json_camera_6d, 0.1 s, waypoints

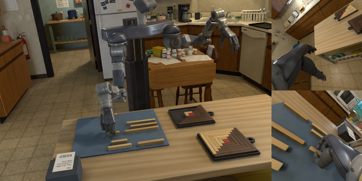R -112 221 1275, 12 91 39, 14 37 -92, 4, tips 18 32 107, 18 59 108, 7 44 68, -10 40 60, -21 40 55. L 597 -275 1629, 8 92 38, -42 -32 85, 96, tips 15 12 123, 21 -106 124, 4 -106 125, -13 -107 122, -28 -104 102. Base. Camera 696, -8 -92 -38
{"right": {"position": [-0.112, 0.221, 1.275], "rotation": [0.983, -0.166, 0.079, 0.136, 0.369, -0.919], "gripper": 0.004, "thumb": [0.018, 0.032, 0.107], "index": [0.018, 0.059, 0.108], "middle": [0.007, 0.044, 0.068], "ring": [-0.010, 0.040, 0.060], "little": [-0.021, 0.040, 0.055]}, "left": {"position": [0.597, -0.275, 1.629], "rotation": [-0.904, 0.225, -0.363, -0.421, -0.318, 0.850], "gripper": 0.096, "thumb": [0.015, 0.012, 0.123], "index": [0.021, -0.106, 0.124], "middle": [0.004, -0.106, 0.125], "ring": [-0.013, -0.107, 0.122], "little": [-0.028, -0.104, 0.102]}, "base": [0.000, 0.000, 0.000]}

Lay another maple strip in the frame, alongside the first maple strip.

{"right": {"position": [-0.114, 0.202, 1.267], "rotation": [0.984, -0.162, 0.077, 0.133, 0.366, -0.921], "gripper": 0.001, "thumb": [0.018, 0.034, 0.105], "index": [0.019, 0.056, 0.107], "middle": [0.007, 0.044, 0.066], "ring": [-0.010, 0.041, 0.059], "little": [-0.021, 0.040, 0.054]}, "left": {"position": [0.597, -0.275, 1.628], "rotation": [-0.904, 0.225, -0.363, -0.420, -0.317, 0.850], "gripper": 0.096, "thumb": [0.015, 0.012, 0.123], "index": [0.021, -0.106, 0.124], "middle": [0.004, -0.106, 0.125], "ring": [-0.013, -0.107, 0.122], "little": [-0.028, -0.104, 0.102]}, "base": [0.000, 0.000, 0.001]}
